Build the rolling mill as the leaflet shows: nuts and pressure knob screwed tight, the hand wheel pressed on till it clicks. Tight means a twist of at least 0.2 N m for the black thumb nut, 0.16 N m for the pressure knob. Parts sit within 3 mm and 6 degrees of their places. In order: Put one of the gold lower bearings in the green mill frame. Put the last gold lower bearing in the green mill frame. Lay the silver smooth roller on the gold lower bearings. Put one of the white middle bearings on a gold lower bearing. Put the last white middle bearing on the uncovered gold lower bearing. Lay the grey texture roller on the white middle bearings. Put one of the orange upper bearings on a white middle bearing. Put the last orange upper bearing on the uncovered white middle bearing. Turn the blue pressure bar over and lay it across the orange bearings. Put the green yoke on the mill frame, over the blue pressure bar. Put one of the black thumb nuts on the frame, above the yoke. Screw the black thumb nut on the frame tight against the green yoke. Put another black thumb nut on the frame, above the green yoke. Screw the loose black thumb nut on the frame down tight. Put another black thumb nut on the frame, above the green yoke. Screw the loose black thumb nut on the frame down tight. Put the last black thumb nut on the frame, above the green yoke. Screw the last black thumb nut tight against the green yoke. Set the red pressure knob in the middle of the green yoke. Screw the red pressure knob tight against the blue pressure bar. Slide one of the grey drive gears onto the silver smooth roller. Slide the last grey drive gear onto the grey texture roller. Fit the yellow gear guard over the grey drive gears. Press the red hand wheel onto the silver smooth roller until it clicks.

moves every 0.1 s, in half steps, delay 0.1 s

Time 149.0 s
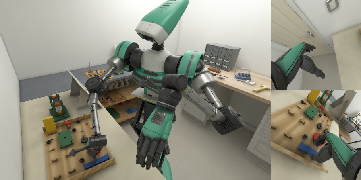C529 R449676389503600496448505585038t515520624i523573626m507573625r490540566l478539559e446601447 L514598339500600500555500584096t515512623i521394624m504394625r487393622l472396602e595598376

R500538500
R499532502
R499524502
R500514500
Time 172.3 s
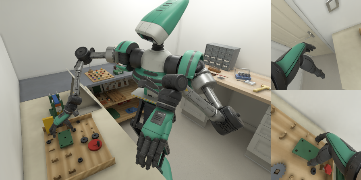C529 R394672429501600501414501448090t515494625i524599626m506599626r490540566l479539559e413575513 L514598339500600500555500584096t515512623i521394624m504394625r487393622l472396602e594599376

hold
R499498502
hold
hold
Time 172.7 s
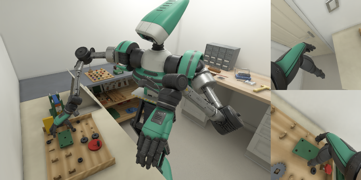C529 R394671429501600501414501448090t515494625i524599626m506599626r490540566l479539559e413575513 L514598340500600500555500584096t515512623i521394624m504394625r487393622l472396602e594599376

hold
R500516500
R497534501501500498500
R497546501
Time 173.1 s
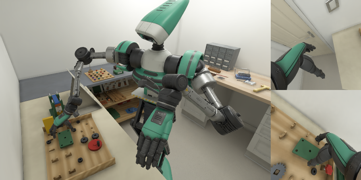C529 R394674429501600501414501448090t515494625i524599626m506599626r490540566l479539559e413576513 L514598339500600500555500584096t515512623i521394624m504394625r487393622l472396602e594599376

R500546500
R500540500
R500528500e502520492
R500514500
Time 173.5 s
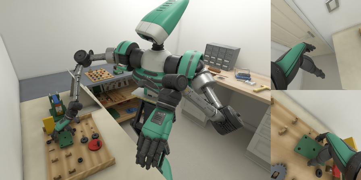C529 R394683429502600501414502448090t515494625i524599626m506599626r490540566l479539559e413579508 L514598339500600500555500584096t515512623i521394624m504394625r487393622l472396602e594599376

hold
R502500501
hold
Rt500502500i500498500m500498500
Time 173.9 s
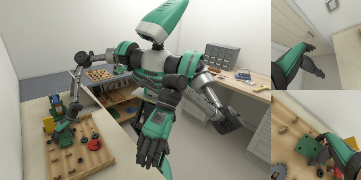C529 R394684429502600501414502449090t515494625i524599626m506599626r490540566l479539559e413581508 L514598339500600500555500584096t515512623i521394624m504394625r487393622l472396602e594599376

Rt500505500i500496500m500495500
Ri500496500
Rt500504500i500496500m500495500
Rt500504500i500496500m500495500
Rt500504500i500496500m500495500
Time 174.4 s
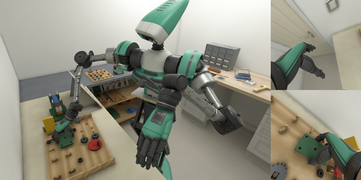C529 R394684429502600501414502449080t515500625i524594626m506594625r490540566l479539559e413581508 L514598339500600500555500584096t515512623i521394624m504394625r487393622l472396602e594599376

Rt500504500i500496500m500495500
Rt500499500i500496500m500499500
Ri500501500
Rt500517500i499494500m500492499r500500499l500501499
Rt502535497i499485500m500484498r500500497l501500498
Rt503547491i499478498m499477495l501500497
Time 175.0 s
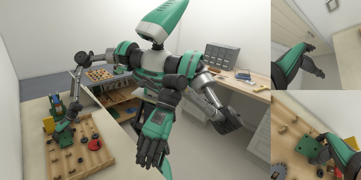C529 R394684429502600501414502449072t515503625i523589626m506589625r490540565l479539559e413581508 L514598339500600500555500584096t515512623i521394624m504394625r487393622l472396602e594599376

Rr500500497l501500497
Rt503546491i498476498m499476495r500500497
R498498499r500500497l501500498
R498490499r500500497l500500498
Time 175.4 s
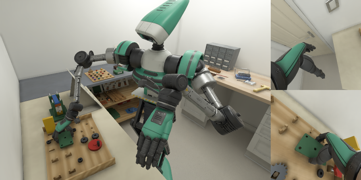C529 R394684429502600501414502448070t515504625i523589625m506589625r490540561l479539556e413581508 L514598339500600500555500584096t515512623i521394624m504394625r487393622l472396602e594599376

R498478499
R499454497t503546490i499477498r500501497l500501498
R501434498
R503442499
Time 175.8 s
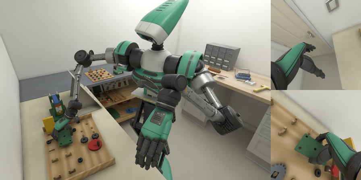C529 R393679429502600501414502449070t515504625i523589626m506589625r490540558l479540553e413580510 L514598339500600500555500584096t515512623i521394624m504394625r487393622l472396602e594599376

R502468501r500501499l500501499
hold
hold
Rt502546490r499501499l500501499
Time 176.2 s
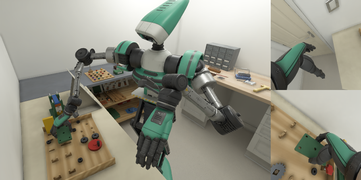C529 R394674429501600501414502449070t515504625i523589626m506589625r490541557l479541552e413577513 L514598339500600500555500584096t515512623i521394624m504394625r487393622l472396602e594599376

hold
R502486501
R497450510500498500500
R492410516
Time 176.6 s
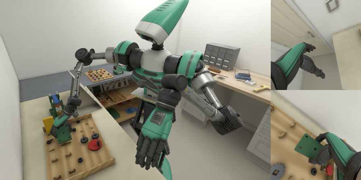C529 R394673429502600501414502448070t515504625i523589626m506589625r490542556l478542551e413577513 L514598339500600500555500584096t515512623i521394624m504394625r487393622l472396602e594599376

R487386521498498499500
R488386523498496499500
R485394530500496500500
R478408538
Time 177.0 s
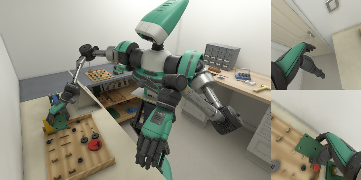C529 R391652434501600500416501446070t515504625i523589626m506589625r490542556l478542551e416573526 L514598339500600500555500584096t515512623i521394624m504394625r487393622l472396602e594599376

R470428550500498500500
R463448564500496500500
R456468579e542510564
R449482588500496500500e545514563
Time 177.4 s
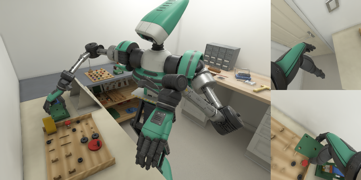C529 R384639445501600501417501445070t515504625i523589626m506589625r490542556l478542551e422572539 L514598339500600500555500584096t515512623i521394624m504394625r487393622l472396602e594599376

R446490594e544512556
R445494596500498500500e543510548
R448496595500498500500
R446494594500498500500
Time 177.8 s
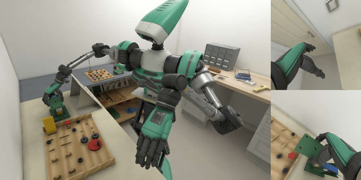C529 R372638464501600500418501443070t515504625i523589626m506589625r490542556l478542551e431575551 L514598339500600500555500584096t515512623i521394624m504394625r487393622l472396602e594599376

R443492601500496500500
R439492604e525506522
R442496603500498500500e521508517
R446502594500498500500e512512508
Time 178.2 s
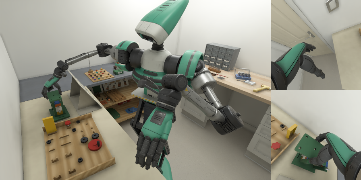C529 R359638485502600500419501441070t515504625i523589626m506589625r490542556l478542551e438576557 L514598339500600500555500584096t515512623i521394624m504394625r487393622l472396602e594599376

R457514577e504510502
R469520554499498502500
R486516529
R496502509
